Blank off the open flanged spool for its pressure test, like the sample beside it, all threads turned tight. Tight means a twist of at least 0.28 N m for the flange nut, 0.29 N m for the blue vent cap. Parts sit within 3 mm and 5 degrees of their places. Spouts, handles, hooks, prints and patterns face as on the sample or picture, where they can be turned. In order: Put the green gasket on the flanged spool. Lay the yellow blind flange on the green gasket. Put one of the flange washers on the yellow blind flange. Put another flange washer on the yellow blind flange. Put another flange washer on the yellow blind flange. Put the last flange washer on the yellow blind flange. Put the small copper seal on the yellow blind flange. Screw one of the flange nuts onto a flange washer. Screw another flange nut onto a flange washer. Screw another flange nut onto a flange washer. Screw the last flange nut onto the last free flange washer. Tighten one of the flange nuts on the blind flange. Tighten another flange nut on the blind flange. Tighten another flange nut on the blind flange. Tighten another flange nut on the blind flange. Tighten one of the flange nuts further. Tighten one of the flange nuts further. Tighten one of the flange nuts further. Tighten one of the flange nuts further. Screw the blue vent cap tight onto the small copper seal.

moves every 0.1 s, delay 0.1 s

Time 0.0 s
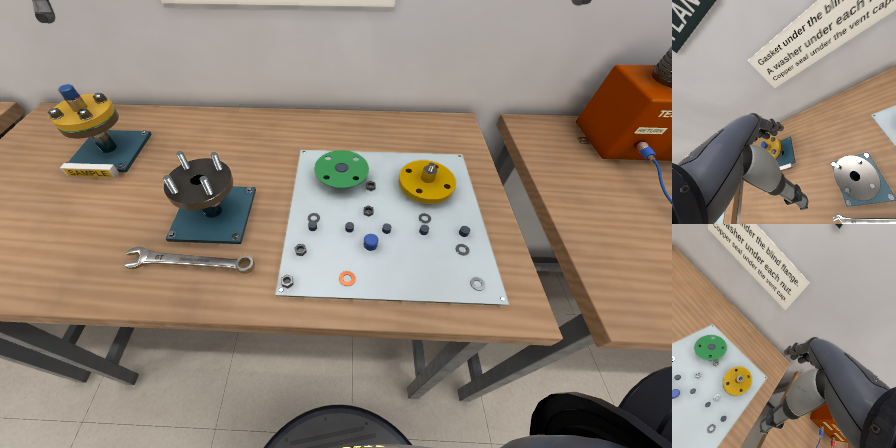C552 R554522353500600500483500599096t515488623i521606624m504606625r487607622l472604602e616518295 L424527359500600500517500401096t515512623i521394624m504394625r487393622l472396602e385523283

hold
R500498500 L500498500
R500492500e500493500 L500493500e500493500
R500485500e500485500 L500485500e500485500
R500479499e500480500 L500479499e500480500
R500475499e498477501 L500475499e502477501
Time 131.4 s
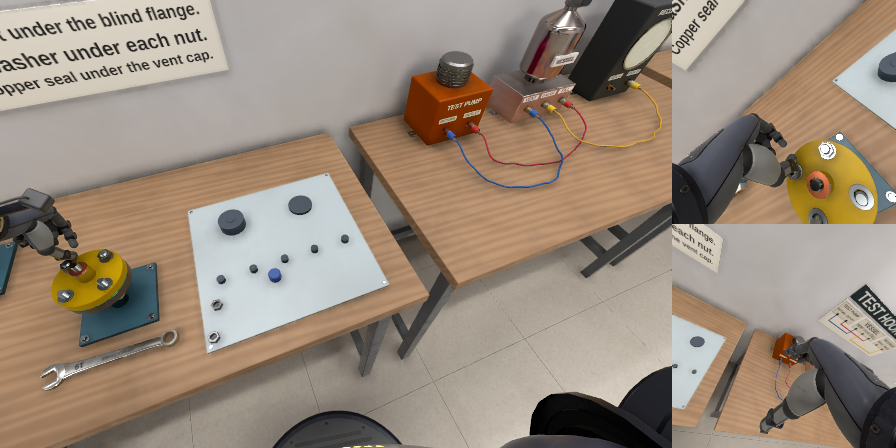C553 R554523353500600500483500599096t515488623i521606624m504606625r487607622l472604602e616518294 L378619330504599488531487406005t525462621i515427625m506457574r490460566l478461559e361552235

L497503490t500538504
Lt496541503
Lt493544503
L505503498t485518505i500505500
L511504512t485511504
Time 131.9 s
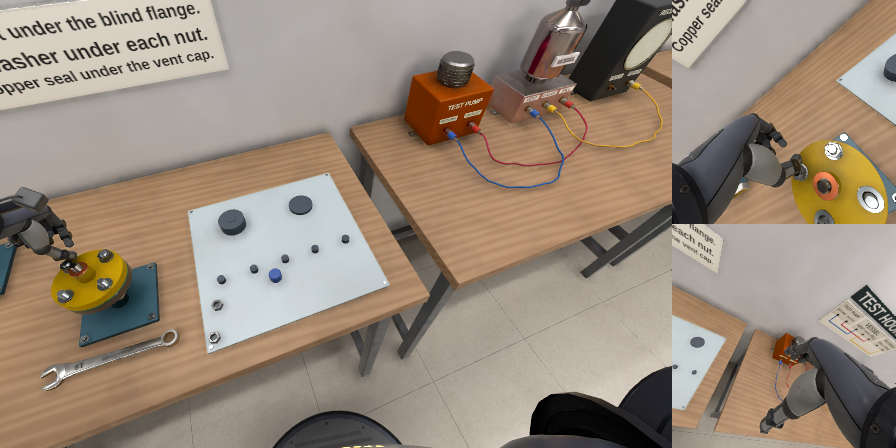C553 R553523353500600500483500599096t515488623i521606624m504606625r487607622l472604602e616518294 L377618330505599488532488406009t529466622i515427625m506457574r490460566l478461559e361552234

L512502515t488508502i500502500
R501499498 L507497510t496494498i501509498m500499499r500500499l501500499
L504487504500503500500t499500500i500502500m500499500r500500501l501500500
L507475499501508501500
R501500499 L516473495502513501500t499504501m500500501
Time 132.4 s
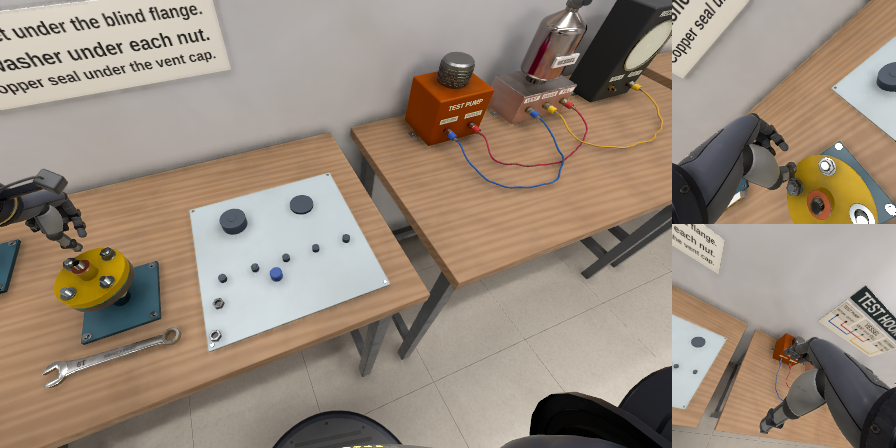C552 R554522353500600500483500599096t515488623i521606624m504606625r487607622l472604602e616518295 L381615336504599487528486405011t516471624i516434625m506456573r490460566l479461559e362553243

L528480491502516500500
L535493489502517500500
R499500501 L537504489502517500500e499498497
L537513489502517500500
L536516489502518500500
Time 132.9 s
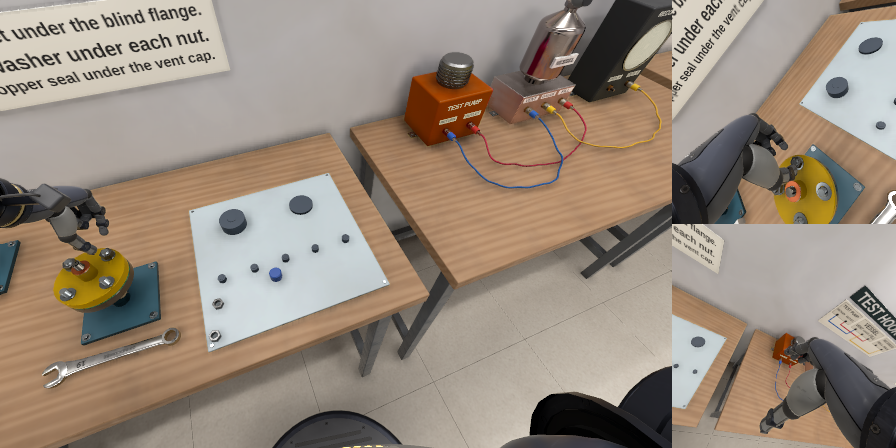C552 R554522353500600500483500599096t515488623i521606624m504606625r487607622l472604602e616519295 L398610331499600491498491400015t515474625i515433625m506456574r490460566l479461559e361551240

L535519488502518499500
L534520489502517499500
L534521490502517499500
L533522490502517499500
L532523490502517499500
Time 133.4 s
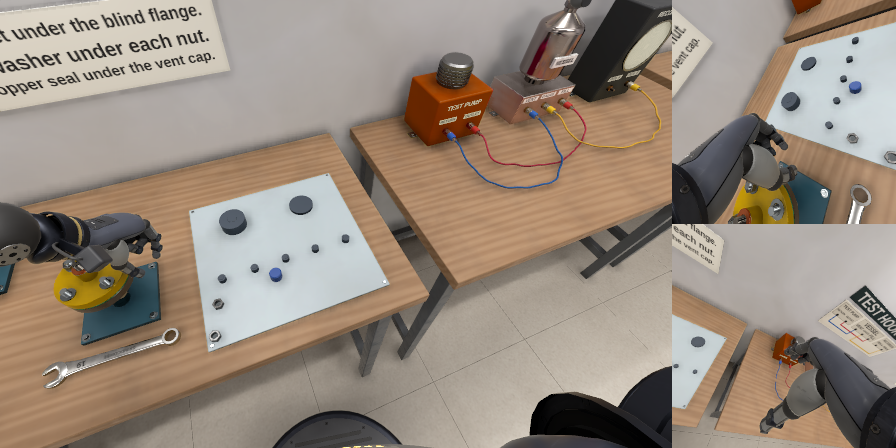C552 R554522353500600500483500599096t515488623i521606624m504606625r487607622l472604602e616518295 L417621326498600495465494406015t515474625i515433625m506456574r490460566l479461559e362554242

L532524490502517499500e503505515
L532524490502518498500e504505517
L531524491501517498500e504510516
L528523491501516499500
L524520492501514499500
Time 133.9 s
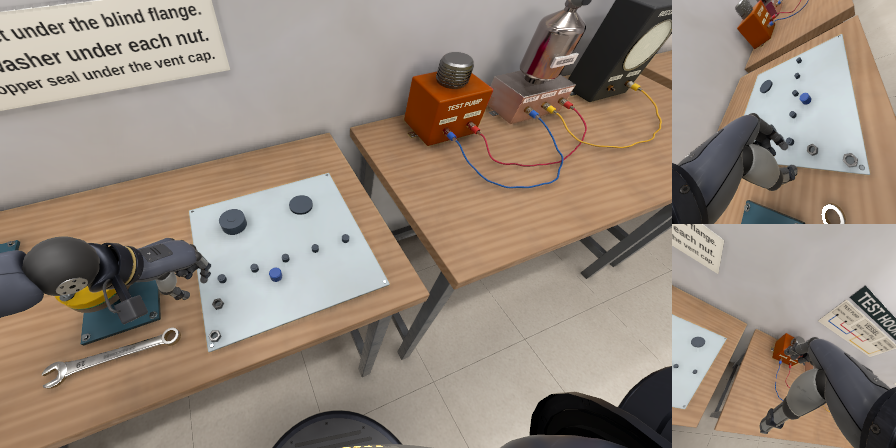C552 R554522353500600500483500599096t515488623i521606624m504606625r487607622l472604602e616518295 L434634320499600498436498423015t515474625i515433625m506456574r490460566l479461559e364558250

L516514494501509499500
hold
hold
hold
hold
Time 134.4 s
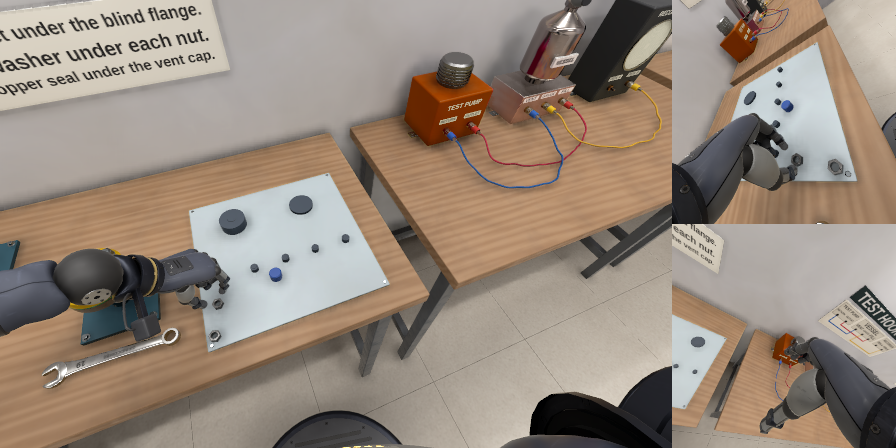C552 R554522353500600500483500599096t515488623i521606624m504606625r487607622l472604602e616518295 L440639318500600500428500430015t515474625i515433625m506456574r490460566l479461559e365562255

L501506500500499500500
L502512500500498500500
L501513500
L500511500
L500508500
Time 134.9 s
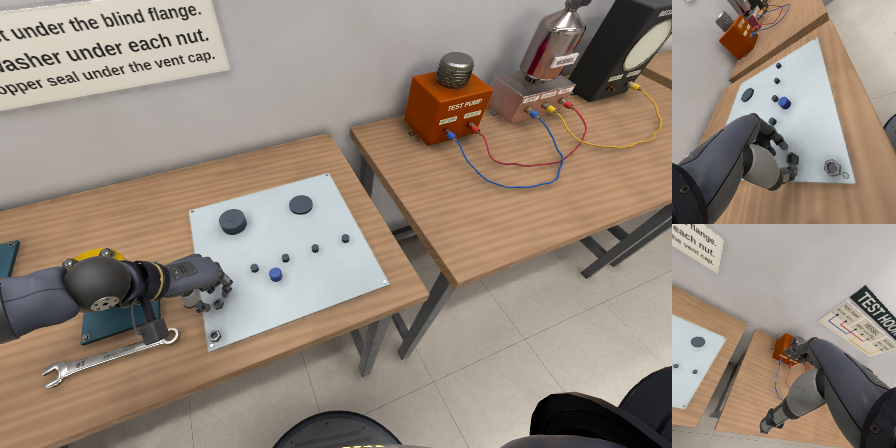C552 R554522353500600500483500599096t515488623i521606624m504606625r487607622l472604602e616518295 L440644318500600500429500429015t515474625i515433625m506456574r490460566l479461559e366564255

L500505500
L500502500
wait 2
Lt500493500i500505500
hold
Lt500493500i500506500
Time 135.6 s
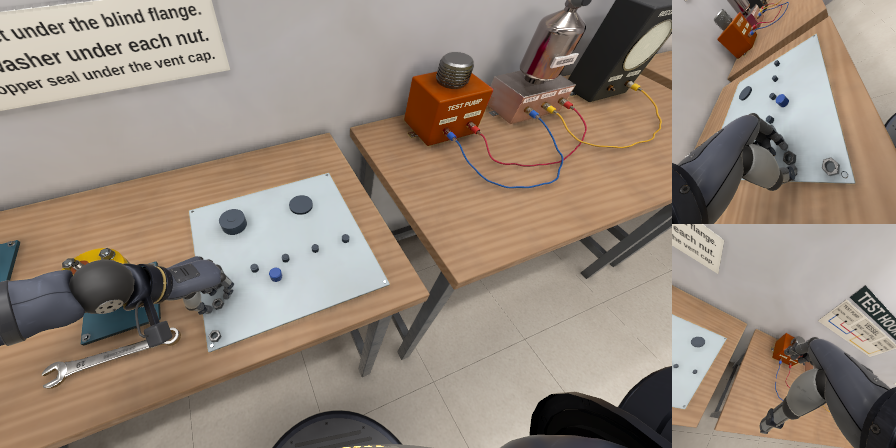C552 R554522353500600500483500599096t515488623i521606624m504606625r487607622l472604602e616518295 L440646319500600500429500429013t515473625i515433626m506456574r490460566l479461559e366565256

Lt500494500i500506500
Lt500496499i500504499
Lt501492497i501508497m500500498r500500498l500500499
Lt501487495i502512495m500500497r500500497l500500497
Lt501486495i502513495
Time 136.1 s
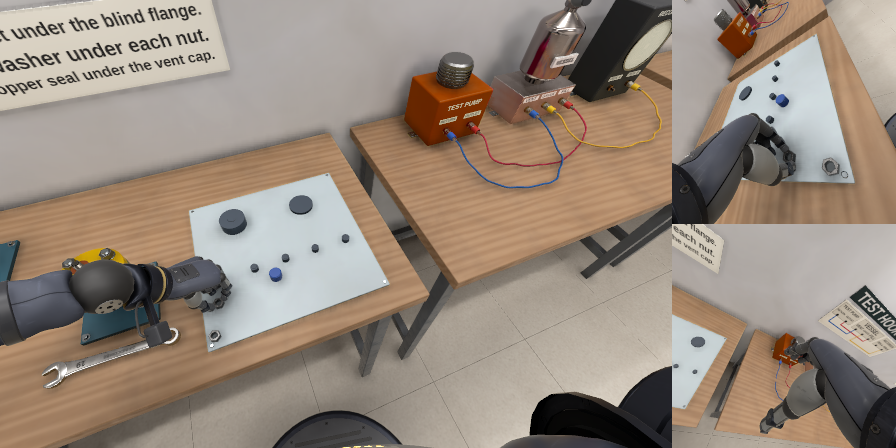C552 R554522353500600500483500599096t515488623i521606624m504606625r487607622l472604602e616518295 L440646318500600500429500429005t515468625i515438625m506456573r490460565l479460559e366565256

Li502513496m500500497r500500497
Lm500500497r500500497l501499498
Lm500500497l501499498
Lm500500497r500500497l500499498
hold
L500498500m500500497r500500497l500500498
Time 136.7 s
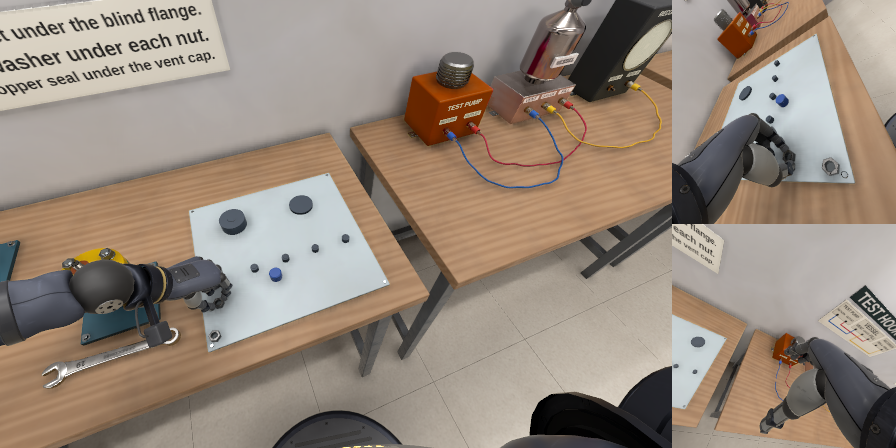C552 R554522353500600500483500599096t515488623i521606624m504606625r487607622l472604602e616518295 L440646318500600500429500429005t515467624i515438625m507456568r490460561l479459555e366565256

L500495500
L499487500500503500500m500500497r500499498l500499498
L496475499500508500500
L491467498500512500500
L485463498500516500500m500499498r499499499l500500499
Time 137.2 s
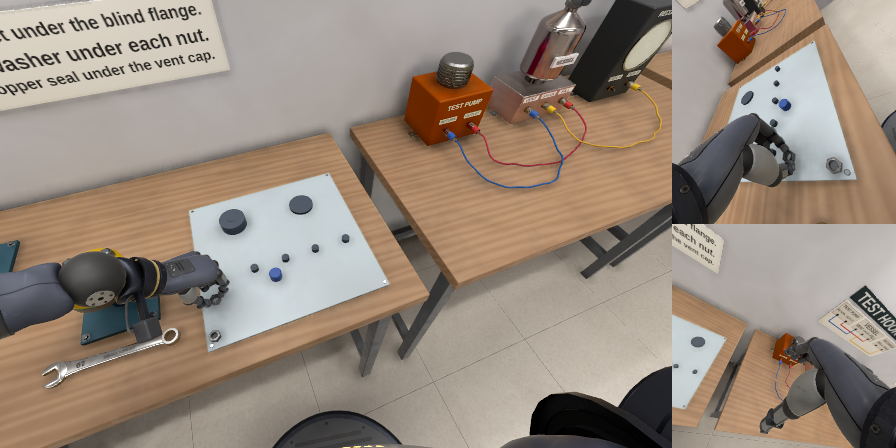C552 R554522353500600500483500599096t515488623i521606624m504606625r487607622l472604602e616518295 L440639318500600500426500433005t515467624i515438625m507456564r490459557l478459552e365561255

L478464497499518500500
L472466497499519500500
L468470496500519500500r500499499
L465475495500519500500
L462479495499519500500
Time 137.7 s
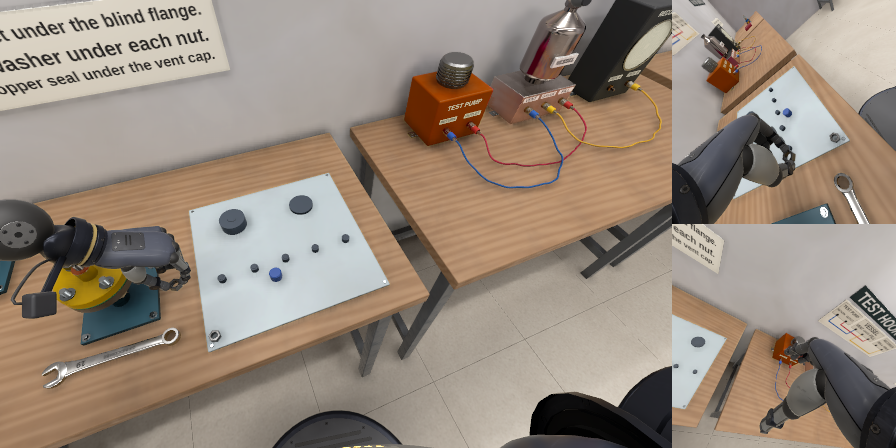C552 R554522353500600500483500599096t515488623i521606624m504606625r487607622l472604602e616518295 L427621317499600500408500461005t515467624i515438625m507455562r490458556l478459551e362553245

L460481495499519500500
L459485495499518500500
L458489495499518500500
L457492495500519500500e500496503
L456496494500519501500e500496506
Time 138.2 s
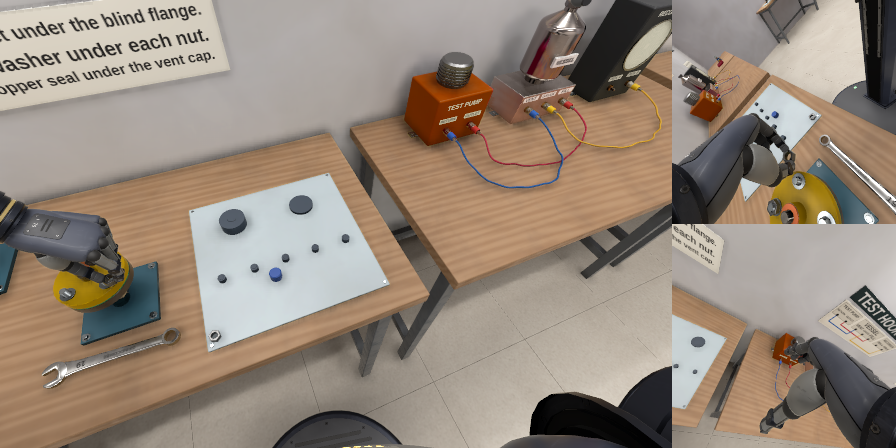C552 R554522353500600500483500599096t515488623i521606624m504606625r487607622l472604602e616518295 L405611314501600500400501495005t515467624i515438625m507455562r490457556l478459551e362552241

L460502495499517501500e501499508
L469509496499515501500
L480510498499510501500
L491506499499504501500
hold
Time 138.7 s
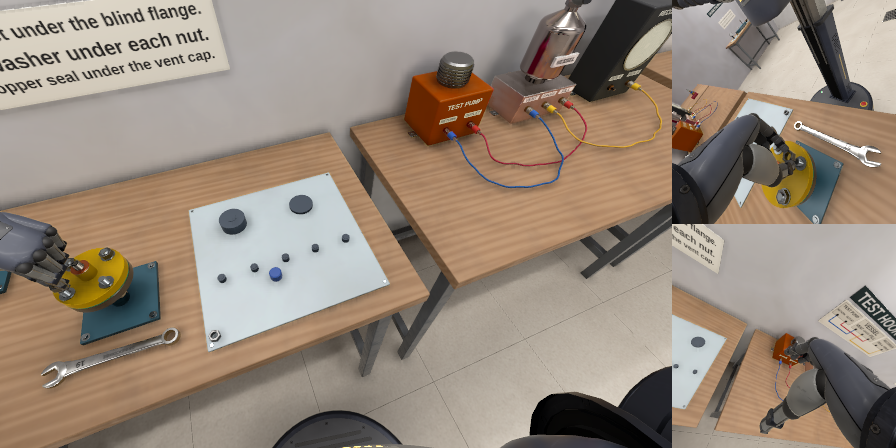C552 R554522353500600500483500599096t515488623i521606624m504606625r487607622l472604602e616518295 L387612312501600500403501524005t515467624i515438625m507455562r490457556l478459551e362551244

hold
L500503500500500501500
L499506500
L498506500
L499505500
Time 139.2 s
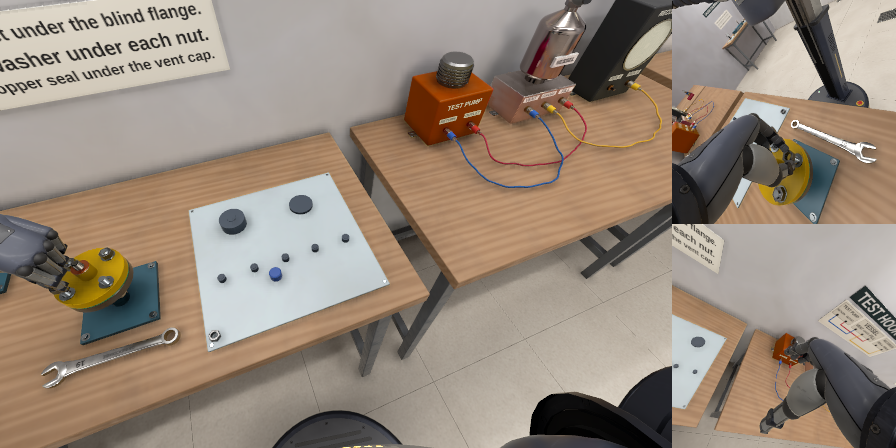C552 R554522353500600500483500599096t515488623i521606624m504606625r487607622l472604602e616518295 L386613312500600500403500525005t515467624i515438625m507455562r490457556l478459551e362552245

L500505500
L500504500
L500503500
L500503500500501500500
L500502500500504500500
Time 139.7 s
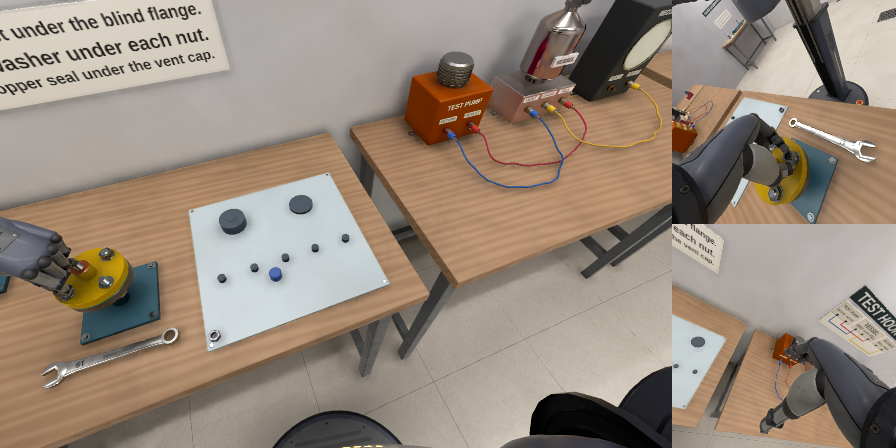C552 R554522353500600500483500599096t515488623i521606624m504606625r487607622l472604602e616518295 L385616312500600500403500525005t515467624i515438625m507455562r490457556l478459551e362552246

L500500500500510500500
L500500500500528500500
L500501501500545500500e509500534
L500501501500552500500
L500500501500550501500
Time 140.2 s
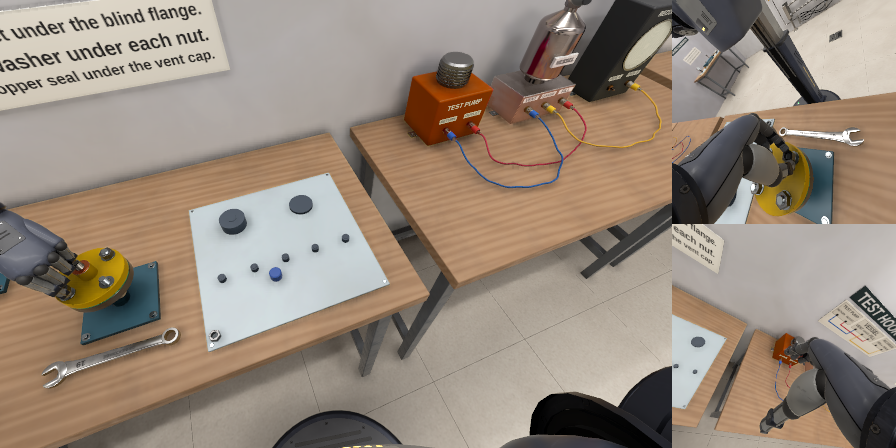C552 R554522353500600500483500599096t515488623i521606624m504606625r487607622l472604602e616518295 L386617312500600500421500562005t515466624i515438625m507455562r490457556l478459551e364553255

L500500501500531501500t501489497e506498517
hold
L499500500500501500500
hold
Lt501491498i502510497
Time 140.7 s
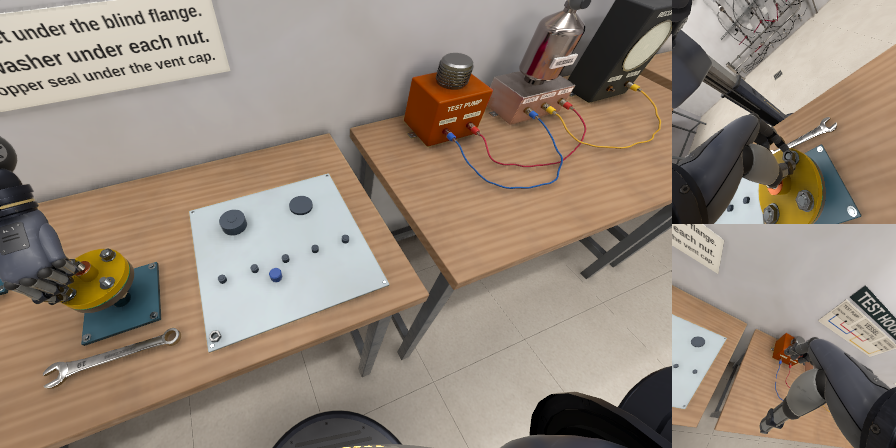C552 R554523353500600500483500599096t515488623i521606624m504606625r487607622l472604602e616519295 L386617312500600500459500591005t515467624i515438625m507455562r490457556l478459551e367553262

L500500500t501497499i501504499
L501500499t500501500i500499500
L503502498504499502500t500502500i499498500
L506503496507500503500t500503500i499496500
L509503494508500504500t500504500i500496500
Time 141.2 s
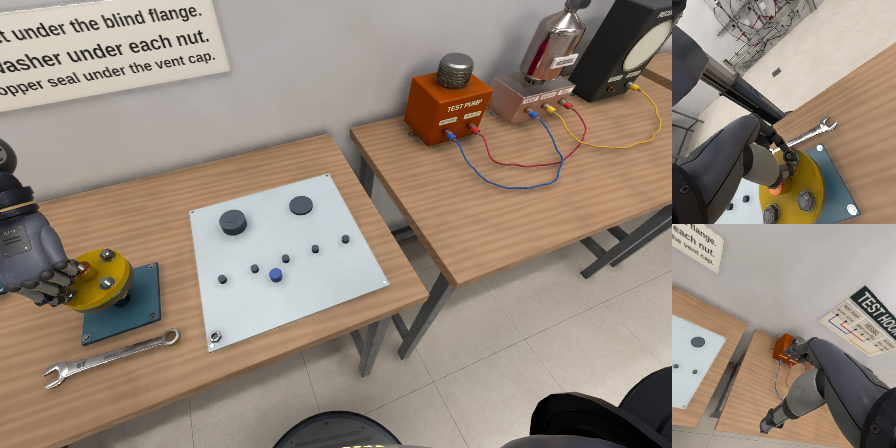C552 R554523353500600500483500599096t515488623i521606624m504606625r487607622l472604602e616519295 L387618311498600504459496591009t515470625i515436625m507455562r490457556l478459551e367553260

R501500499 L512503492508500503500t500510499i500491500m500501505r500500503l500501501
L513502489505500502500t499509499i500493500m500501506r500501504l501502505
L511500485t499507499m499500507r500502507l500501504
L504500483m499500506r500501504l500501503
L497501483m500500505r500499503l500500502
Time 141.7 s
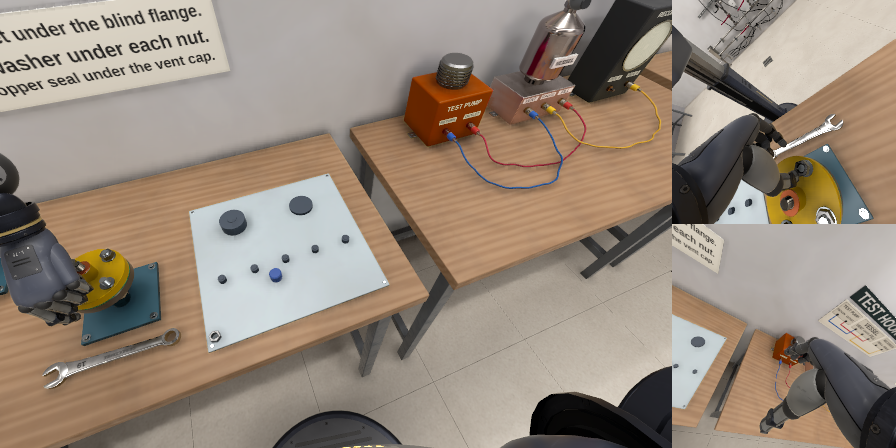C552 R554523353500600500483500599096t515488623i521606624m504606625r487607622l472604602e616519295 L392619306494599513459486590027t514484624i515427626m506456569r490459562l478460555e364552253

L490501487t502497500m500501504r500500502
L483500493t506495500m500500502r500500502l501500502
L481500501t510495501m500500501
L482501508t517496502r500500502l500500502
R496499500 L486501513t520499502l500500502
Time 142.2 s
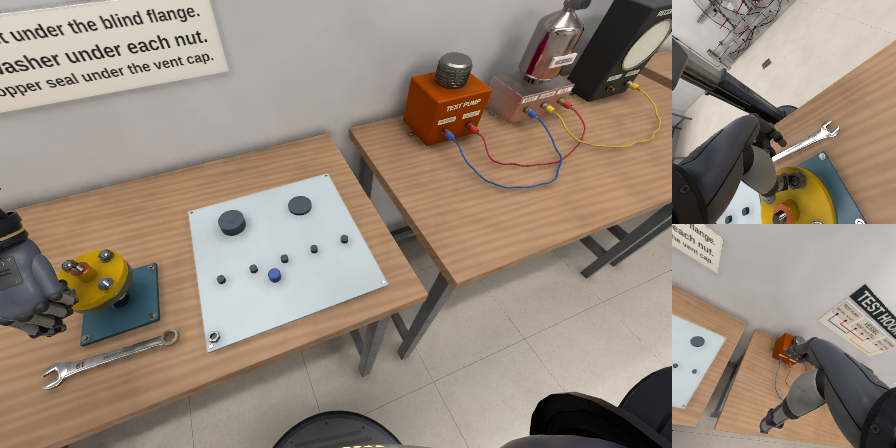C552 R554523353500600500483500599096t515488623i521606624m504606625r487607622l472604602e615519295 L387619303495599513461486591021t500477622i515426626m506457574r490459564l479461558e362553248

L491502515t521504503r500501501
L499503512t522510503
L505503508t523515504e502498509
R497500500 L508502500t525514502e500497501
L508501491t519507500e498500493
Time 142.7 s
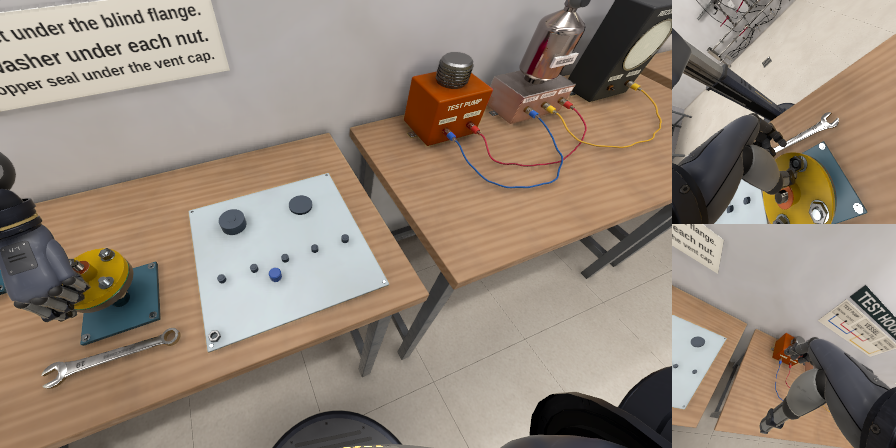C552 R554522353500600500483500599096t515488623i521606624m504606625r487607622l472604602e616518295 L390618308494599513460486591025t517481624i515426626m506457574r490460566l478461559e364552254

L504500483e497500489
L497500481t508495499e496498485
L489500484t507486500
L483500488t507478500
L484500496t502474499
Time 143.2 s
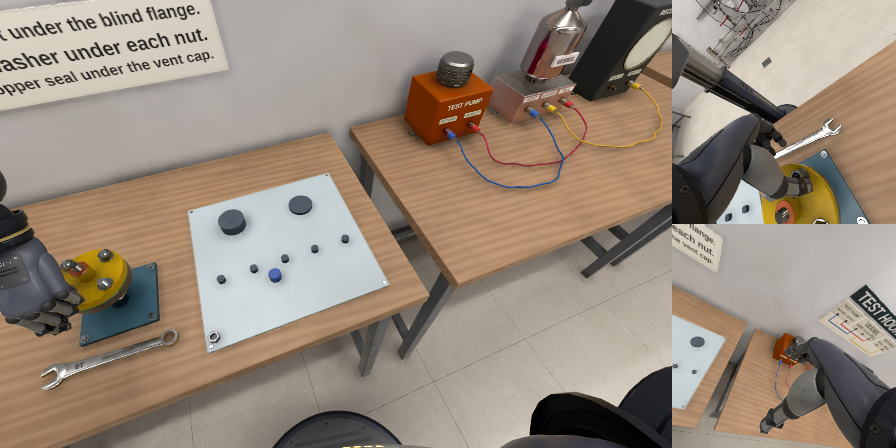C553 R554522353500600500483500599096t515488623i521606624m504606625r487607622l472604602e616518294 L389619302494599512460486591036t531493624i515426626m506457574r490460566l478461559e363551249

L487499508t492489500
L495500516t487499500
L503500518t487503501
L510500513
L515500505t495502500
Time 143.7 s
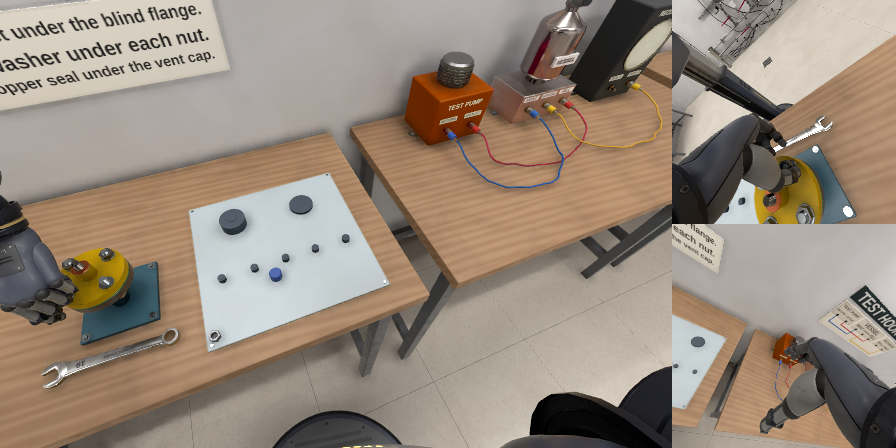C553 R554522353500600500483500599096t515488623i521606624m504606625r487607622l472604602e616518295 L386619308494599512459486590023t518479625i515426626m506457574r490460566l478461559e364552252

L516500496
L513500489t497498499
L505500485t499498499
L497500483t500496499
L489500487t501497500
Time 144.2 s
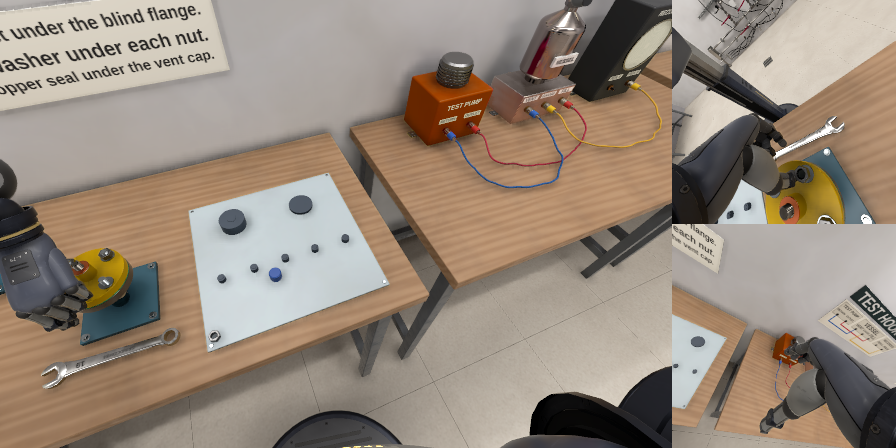C552 R554522353500600500483500599096t515488623i521606624m504606625r487607622l472604602e616518295 L392619304494599513459486590024t512481624i515426626m506457574r490460566l478461559e363552251

L484500493t504498500
L482501502t506500501
L485501511t507504501
L493501518t505507502
L502501519t502508502
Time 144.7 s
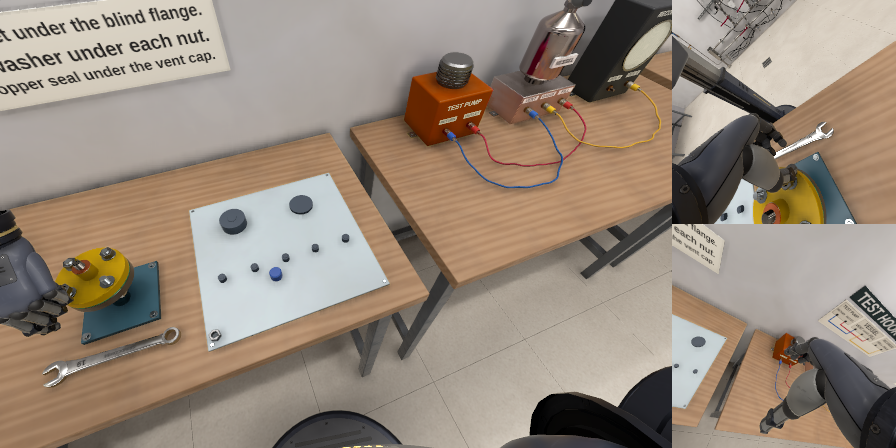C552 R554522353500600500483500599096t515488623i521606624m504606625r487607622l472604602e616518296 L385619304494599513459486590017t518474623i515426626m506457574r490460566l478461559e363552249

L511501514t499507501
L516500507t497504500e502497509
L516499497
L512499489t497499500
L505500485t498496500
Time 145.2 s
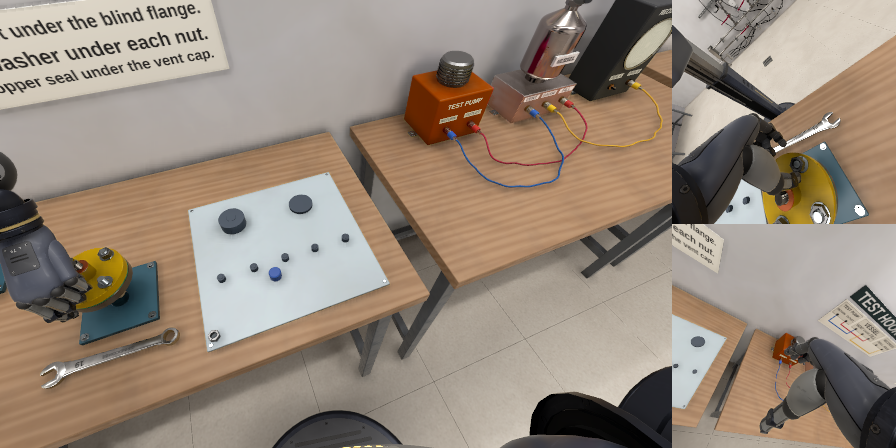C552 R554522353500600500483500599096t515488623i521606624m504606625r487607622l472604602e616518295 L391618307494599513459486590028t516485625i515426626m506457574r490460566l478461559e364551254

L497501484t500495499
L489501487t502494499
L483500492t505494499
L481500502t508498500
L484502511t508503501
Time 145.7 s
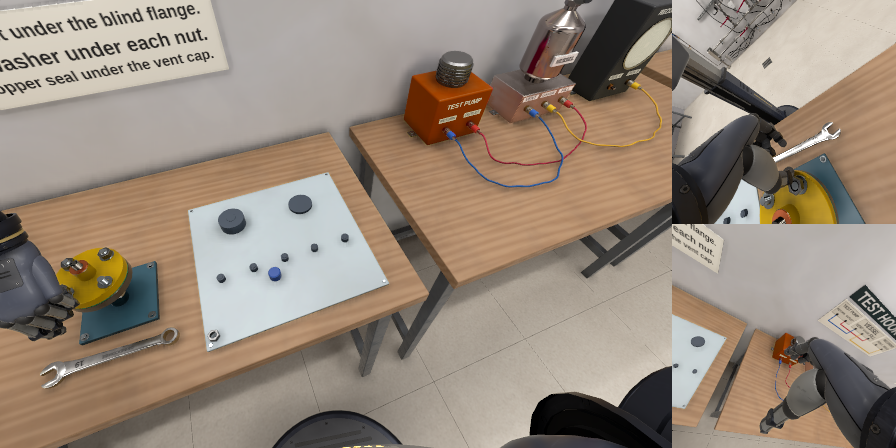C552 R554522353500600500483500599096t515488623i521606624m504606625r487607622l472604602e615518295 L388618302494599513459486590017t511473623i515426626m506457574r490460566l478461559e362551248

L492502517t505507502
L501501519t501508502
L511500514t499506501
L516499506t498504500
L516499496t497501500
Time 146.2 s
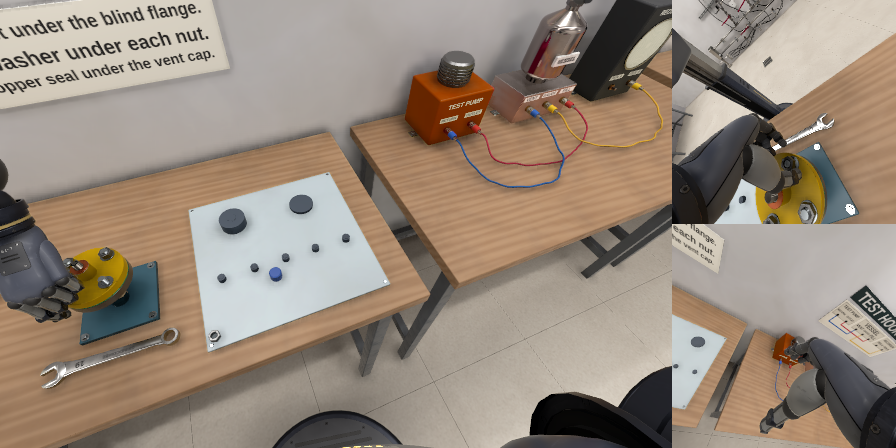C553 R554522353500600500483500599096t515488623i521606624m504606625r487607622l472604602e616518295 L388619308494599512459486590025t519482625i515426626m506457574r490460566l478461559e364552253

L512500489t497499500
L504501485t498497500
L496501484t499496500
L489500487t502494500
L484500492t505494500e498497491
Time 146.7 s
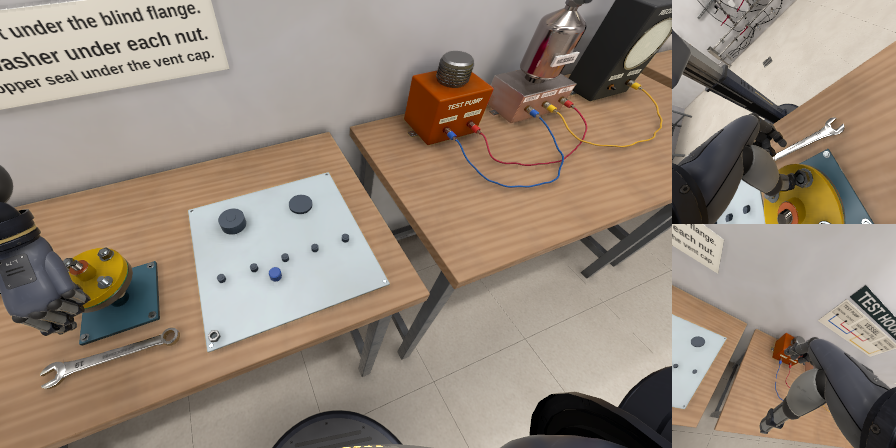C552 R554522353500600500483500599096t515488623i521606624m504606625r487607622l472604602e616518295 L391619303494599513460486590027t509483624i515426626m506457574r490460566l478461559e363552250

L481501501t509497500e499496497
L482502510t510502501
L490502517t508507501
L501501519t503509501
L511500514t500507500
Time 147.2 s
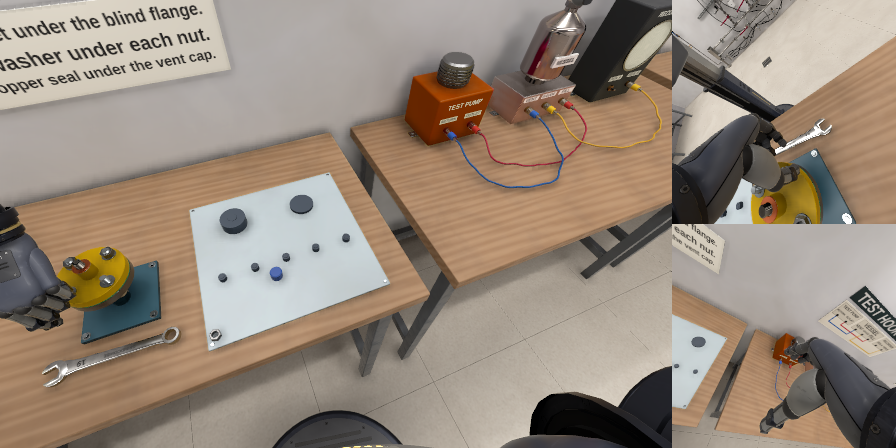C552 R554522353500600500483500599096t515488623i521606624m504606625r487607622l472604602e616518295 L386619306494599513459486590020t519477624i515426626m506457574r490460566l478461559e364552250

L516499506t498505500
L516499496t496502500
L512499489t496500500
L504500485t497496500
L498500484t499495500
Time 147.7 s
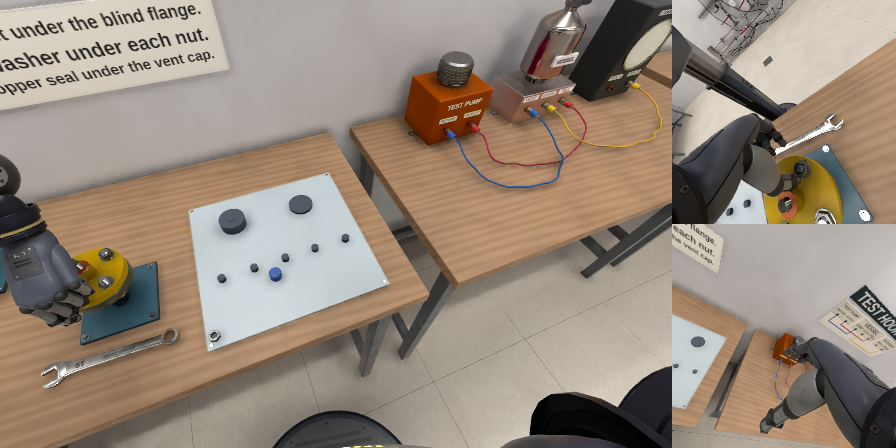C552 R554522353500600500483500599096t515488623i521606624m504606625r487607622l472604602e616518295 L392619306494599513459486590029t515486624i515426626m506457574r490460566l478461559e364552253

L497500488t502493500
Lt505493500
Lt505495500
Lt505497500
R499500501 L497501501t505499500
